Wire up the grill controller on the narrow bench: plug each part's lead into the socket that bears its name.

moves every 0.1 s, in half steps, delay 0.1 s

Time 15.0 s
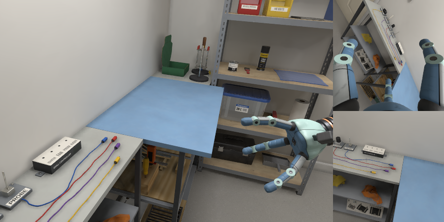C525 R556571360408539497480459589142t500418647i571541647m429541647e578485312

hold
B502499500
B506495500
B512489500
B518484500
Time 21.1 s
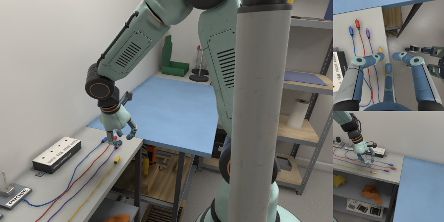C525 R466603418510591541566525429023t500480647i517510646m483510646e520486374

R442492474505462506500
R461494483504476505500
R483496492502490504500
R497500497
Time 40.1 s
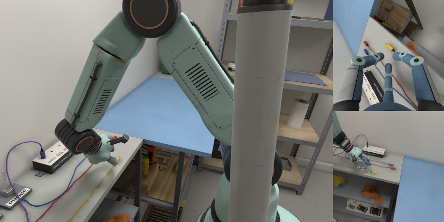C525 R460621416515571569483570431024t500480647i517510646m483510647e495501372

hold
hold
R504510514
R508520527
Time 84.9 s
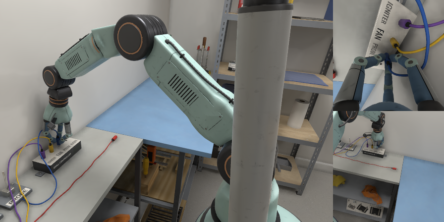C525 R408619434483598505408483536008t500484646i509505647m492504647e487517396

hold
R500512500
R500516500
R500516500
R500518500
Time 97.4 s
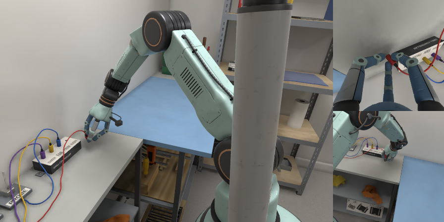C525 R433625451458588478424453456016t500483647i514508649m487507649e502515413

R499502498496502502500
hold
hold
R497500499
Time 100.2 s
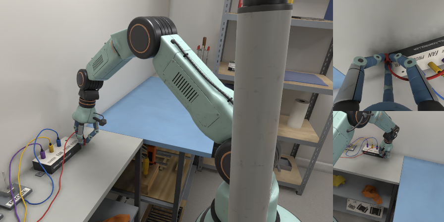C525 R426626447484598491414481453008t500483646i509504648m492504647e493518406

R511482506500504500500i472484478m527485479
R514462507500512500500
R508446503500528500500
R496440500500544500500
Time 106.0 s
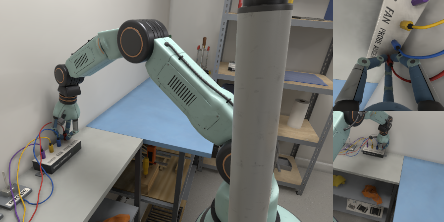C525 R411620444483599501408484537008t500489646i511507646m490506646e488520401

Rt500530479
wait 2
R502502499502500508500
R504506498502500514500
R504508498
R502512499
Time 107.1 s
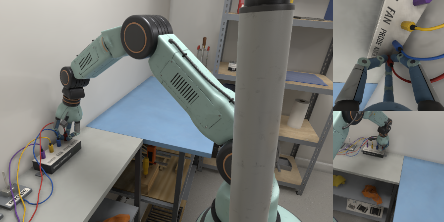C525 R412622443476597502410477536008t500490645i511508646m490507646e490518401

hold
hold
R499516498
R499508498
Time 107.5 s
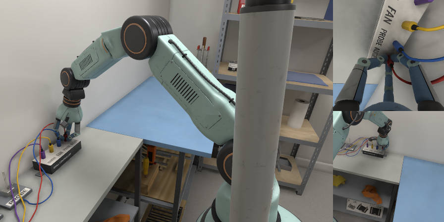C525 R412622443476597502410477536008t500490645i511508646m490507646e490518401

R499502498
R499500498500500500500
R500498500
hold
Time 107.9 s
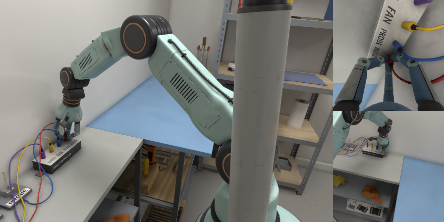C525 R412622444477597502410477536008t500490646i511508646m490507646e490517401

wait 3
R499498498
hold
hold
Rt500526482i468480472m531481472
Rt500512492i482489487m517489487
Rt500494499i501500498m498501498
Rt500488501i509504501m491505501
Rt500487501i510505501m490506501
R502500499t500492501
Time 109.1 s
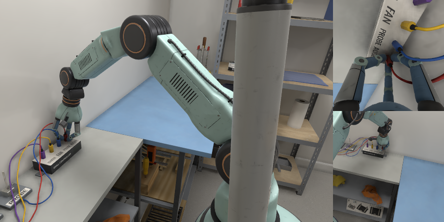C525 R412621443476597502410477536021t500481646i516509646m484509646e490517401

Rt500498500i503501500m497502500
hold
Rt500500501m501500500
Ri499500500
Rt500500501
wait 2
R504478500
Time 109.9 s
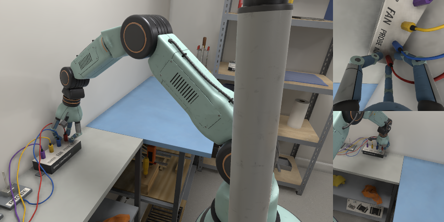C525 R412621443477597502410477536030t500477647i520512646m480512646e490517401

R515452500
R531428495502500504500
R550422488503500507500
R578432479509500514500
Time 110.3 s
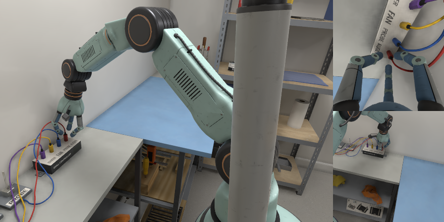C525 R415612443475597503410476536030t500477647i520512646m480512646e495511398

R601452471513500518500
R610462467516502519500
R605470469515502517500
R578478477510500513500
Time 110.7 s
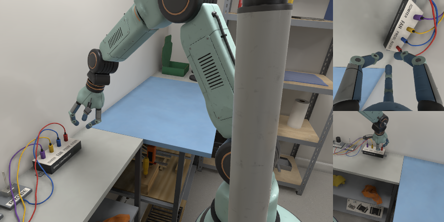C525 R437599437461591513415459534030t500477647i520512646m480512646e520489384

R551486487506500508500
R525496493
hold
hold
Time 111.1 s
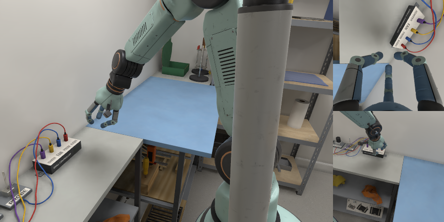C525 R447596434456588517418453532030t500477647i520512646m480512646e526486380

R500500500
hold
hold
hold
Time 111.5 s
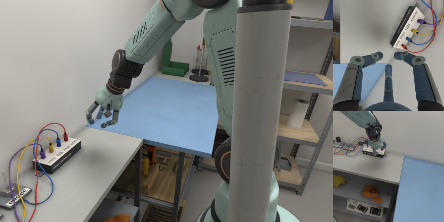C525 R447596434456588517418453532030t500477647i520512646m480512646e526486380

hold
hold
hold
hold
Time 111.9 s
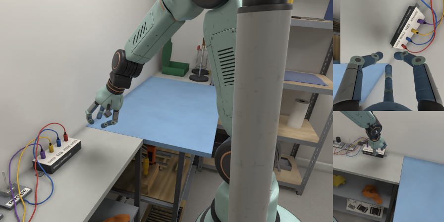C525 R447596434456588517417453532030t500477647i520512646m480512646e526486380

hold
hold
hold
hold
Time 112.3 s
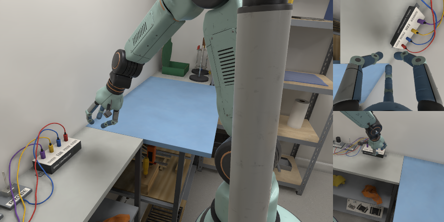C525 R447596434456588517417453532030t500477647i520512646m480512646e526486380

done
